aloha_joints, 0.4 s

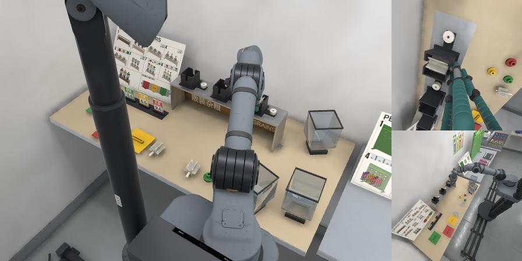R joints -27 5 69 47 -24 58 41, 745 267 196, 27 0 -96, -47 -87 -13, 20. Torso joints 861. Base. Camera -334 -167 1164, 60 40 -69, 55 -84 -1
[-0.477, 0.079, 1.199, 0.823, -0.411, 1.018, 0.713, 0.16, 0.861, 0.000, 0.000, 0.000]

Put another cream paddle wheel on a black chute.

[-0.517, 0.110, 1.064, 1.047, -0.396, 0.913, 0.774, 0.19, 0.861, 0.000, 0.000, 0.000]
